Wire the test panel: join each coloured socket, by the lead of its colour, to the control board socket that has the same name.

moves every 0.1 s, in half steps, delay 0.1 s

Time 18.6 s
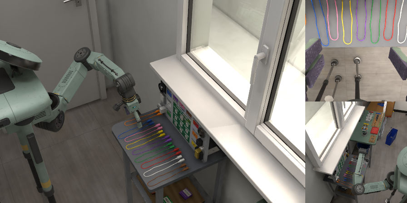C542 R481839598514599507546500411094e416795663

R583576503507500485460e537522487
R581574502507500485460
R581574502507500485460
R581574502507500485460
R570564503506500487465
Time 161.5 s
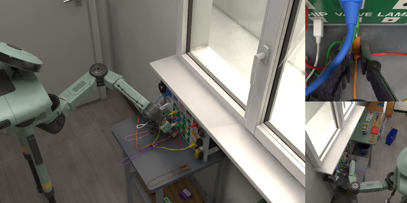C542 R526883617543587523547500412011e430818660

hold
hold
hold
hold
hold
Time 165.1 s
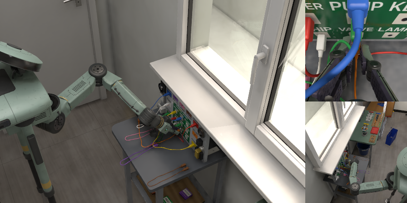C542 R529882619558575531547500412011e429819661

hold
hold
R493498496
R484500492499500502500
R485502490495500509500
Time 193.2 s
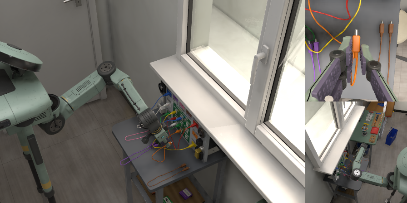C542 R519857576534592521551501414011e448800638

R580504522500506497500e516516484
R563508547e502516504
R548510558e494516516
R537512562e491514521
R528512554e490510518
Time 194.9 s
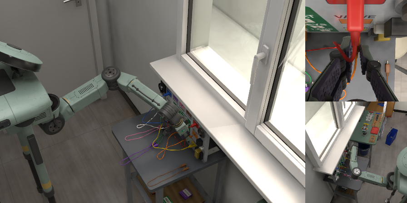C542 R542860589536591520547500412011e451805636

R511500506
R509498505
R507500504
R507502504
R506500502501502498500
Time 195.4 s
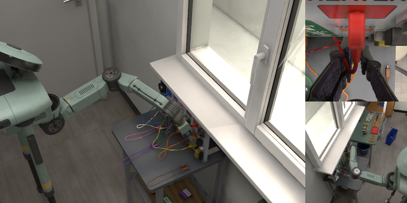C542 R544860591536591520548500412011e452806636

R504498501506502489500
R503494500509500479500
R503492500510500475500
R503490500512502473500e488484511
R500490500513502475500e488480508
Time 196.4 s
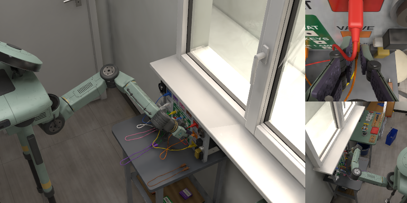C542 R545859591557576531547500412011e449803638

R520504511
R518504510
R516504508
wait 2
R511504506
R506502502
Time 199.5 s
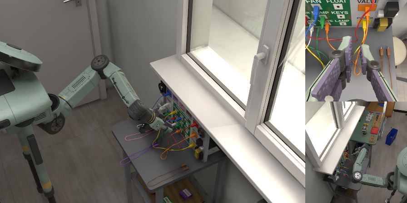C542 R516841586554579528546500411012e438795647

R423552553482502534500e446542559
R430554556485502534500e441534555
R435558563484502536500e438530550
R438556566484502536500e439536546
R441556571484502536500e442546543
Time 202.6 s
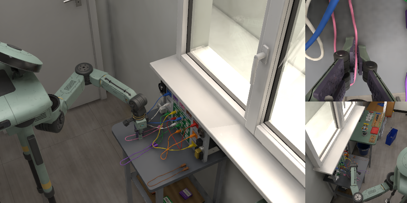C542 R482889617500600500537500407003e410825671

R468496479
R451496468
R444496461
R442498454500504500500e489498504
R443500450499510502500e496496502
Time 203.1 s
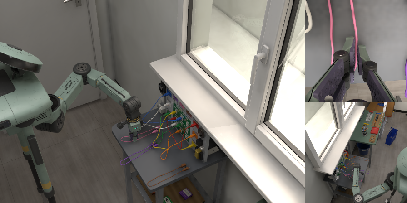C542 R474888611501600500537500407003e406826672

R446500445499518502500e507498498
R452502442499522502500e518502494
R458500444500524500500e522498492
R463500451500522500500
R479500469
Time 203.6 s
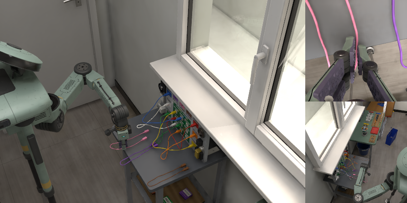C542 R461888597501600501523500403003e409825671

R493500489499504502500
R500500500
hold
R500500500500500500517
hold
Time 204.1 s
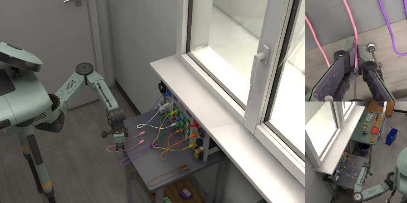C542 R458888593500600500517500401003e411825671

hold
hold
hold
hold
hold
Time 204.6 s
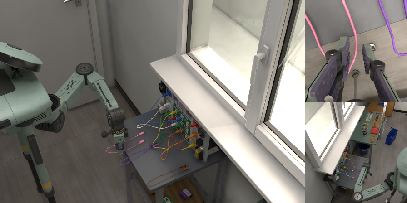C542 R458888593500600500517500401020e411825671

hold
R502470501501496498506
R504440501502492494500
R509430505503482487500
R518440507504474483500
R528448513507468479500
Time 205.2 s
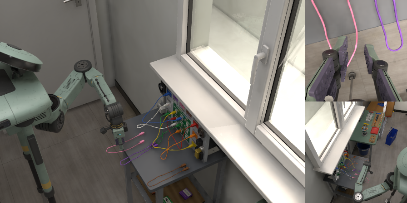C542 R459877594506600502526500403026e410821671

R540458517508466478500e502458494
R549470522509466479500
R555480525509468479500
R556486526511468480500
R552488525512470482500
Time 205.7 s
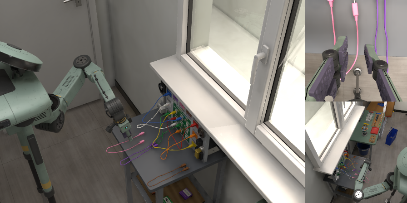C542 R471869599522596514553500415026e411812669

R531492515507480488500
R513498506
R502500501501498498500
hold
hold
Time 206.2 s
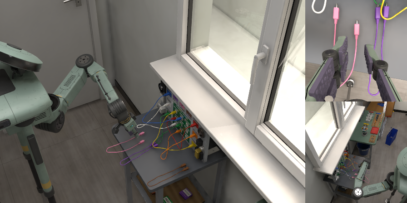C542 R476867602527594522563500423026e415809667

hold
hold
R509532508495494506495e504516501
R520562514489486514500e507532504
R526576516487484515500
R524572515488486511500
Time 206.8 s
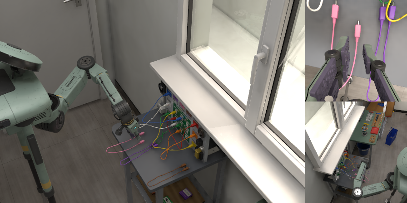C542 R479876604520596518568500427021e416812667

R518558512492492506500
R514546511
R506526508
R502508501500500500500
R500500500
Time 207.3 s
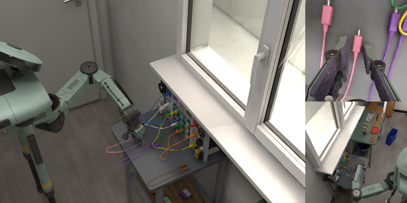C542 R483888607514598515571500430021e417821668

hold
R500500500500500500479
hold
hold
hold
hold
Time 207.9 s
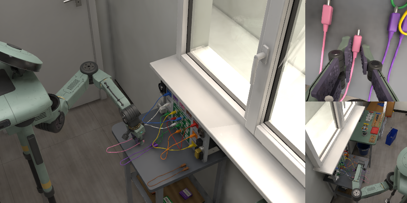C542 R483887607514598515572500430013e417821668

hold
hold
hold
R512470495503510497500
R527442486505522494500e513460490
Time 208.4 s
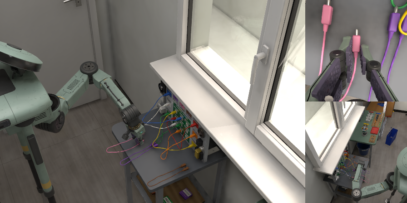C542 R483887607514598515572500430011e417821668

R551430472506528492500
R575436466506526492500
R594448468506522492500
R602460478505520491500
R604474490505514491500e548486464
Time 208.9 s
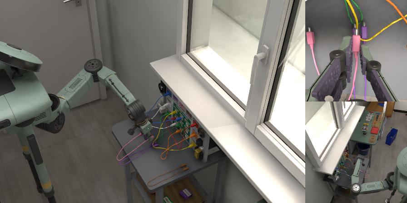C542 R497872600523596516556500417011e427813661

R601486503505510491500
R595506511505508491500
R585524516504506493500
R568542518
R552552519e517526488
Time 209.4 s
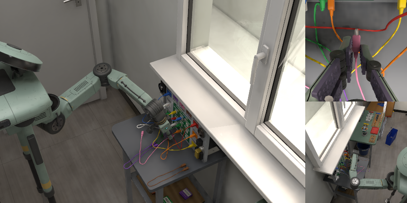C542 R523871601530594517548501412011e439813653

R539556519500500497500e511524493
R532548518
R518532512
hold
hold
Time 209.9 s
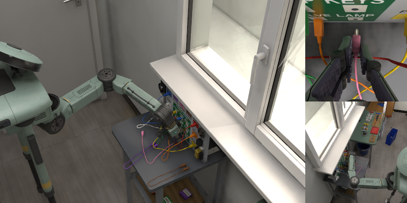C542 R532882605531594517547500412011e442820650

hold
hold
R505500504
R509500508
R512500507
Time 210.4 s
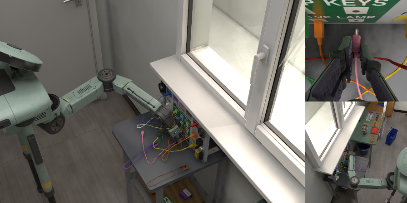C542 R533882606531593517547500412011e442820650

R512500507
R509500505
R507500504
R506500502
R506500502503500497500
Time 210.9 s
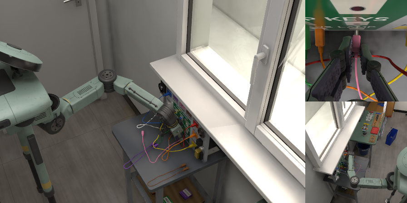C542 R535882607531594517547500412011e443820650

R503496503507500488500
R502492501512502476500
R502490501514502470500
R500490500515500469500e483486514
R500492500515500469500
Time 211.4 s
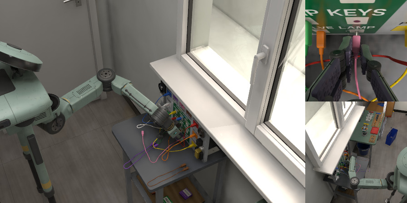C542 R535882607544586524547501412011e441820652

R500492500514500470500
R504494501509500479500
R507496504
R513500506
R518502510
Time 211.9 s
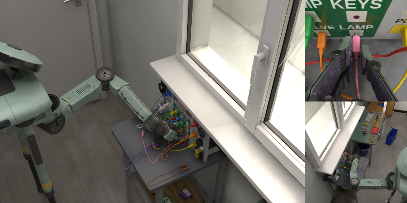C542 R535882607557576531547500412011e439819653

R518502510
R520502511
R520504511
hold
hold
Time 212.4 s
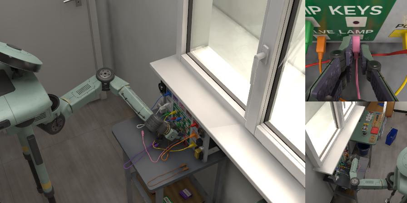C542 R537882608557576531547500412011e440820653

R509502505
R505502504
R502500501
R497500500
hold
hold
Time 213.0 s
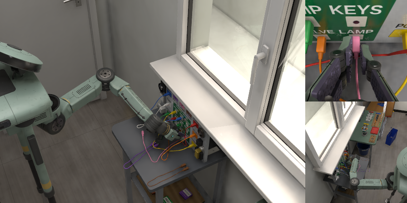C542 R537882608558576531547500412011e439820653

hold
hold
R498500499500500500513
Re501492498
hold
hold
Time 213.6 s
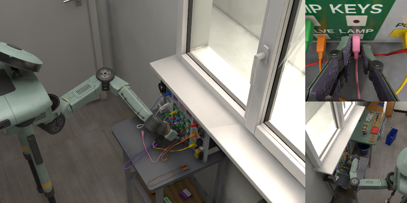C542 R536882608558575531547500412020e439820653

hold
hold
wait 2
R481476492500496503500
R461452481500490503500
R452438476496480505500e506466489
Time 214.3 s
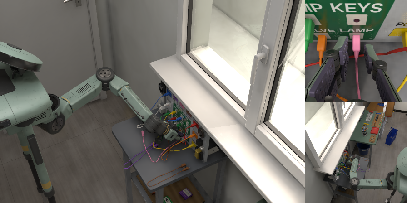C542 R535881607557576531548500412024e439819653

R452440476494468508500e515462479
R451442478494462511500
R448442478493460512500
R446444481491460511500
R442448486491460508500e506458484
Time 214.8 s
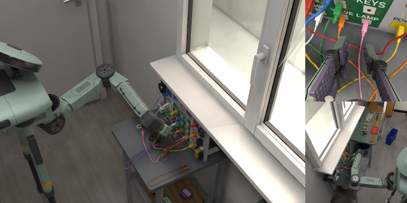C542 R522866601543581541569500428024e442810649

R434456492491460508500e495442488
R429464498491460508500e487450497
R426482511488460508500e475458508
R428500524489460507500e468468520
R432520535488460505500e466492529
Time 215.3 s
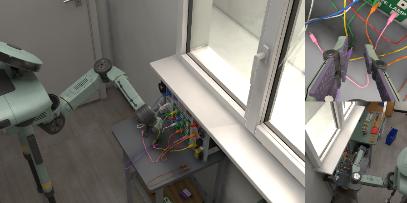C542 R505856600522587544590500455024e440799647

R440534538488460505500
R452546543486462504500
R456550544487460503500e464514535
R462552543487462503500e460492527
R470546540490466502500
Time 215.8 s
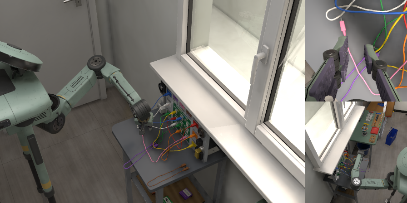C542 R491865610505592539599499489024e431802656

R481530526493478502500
hold
hold
hold
R501538514
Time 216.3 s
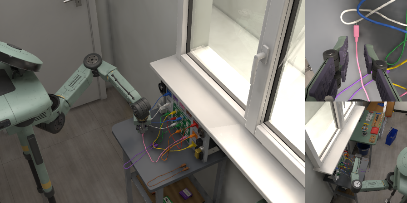C542 R486871615498594534600500506024e426802659

R500576528
R499586533e492540516
R498566524e493528512
R500536513e494512508
Re497506503
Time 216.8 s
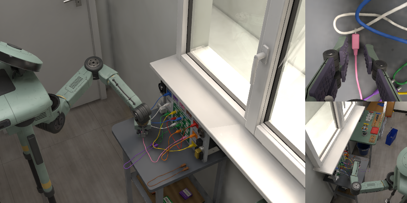C542 R486886621497594534600501506024e425809662

hold
hold
R502504501501500498475
hold
hold
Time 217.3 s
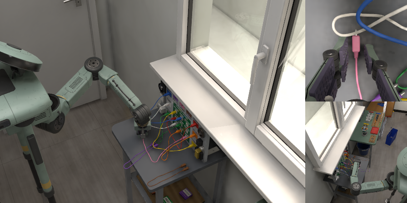C542 R486887621497594534600501505024e425810662

hold
hold
hold
R500502500
hold
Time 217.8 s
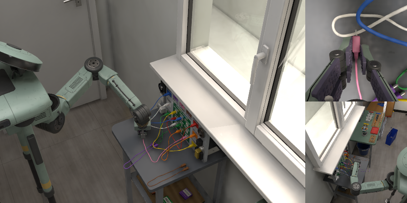C542 R486887621498594535600500505011e425810662

hold
R500470484500508500500
R500438472500516500500
R505414465501526498500e500452487
R508408468503534500500e501448483
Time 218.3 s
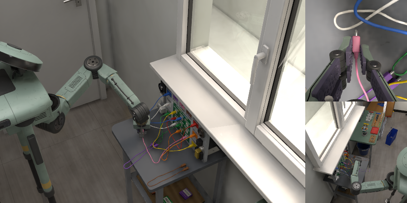C542 R486879617501594535600500498011e425807662

R516416474506538499500e499452486
R520430483507538501500e497460487
R522434489508540499500
R522436489507540498500
R523438491505538497500
